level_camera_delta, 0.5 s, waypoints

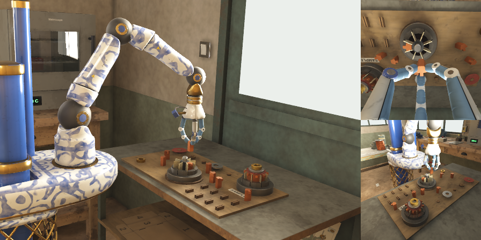R 65 428 1508, 0 100 0, -12 0 99, 18, tips 0 -16 146, 16 9 146, -14 8 146. Base. Camera 583, 1 23 97, 100 -5 0

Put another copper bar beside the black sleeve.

R514553499500502499485t500512494i485489491m515491491 B500500500
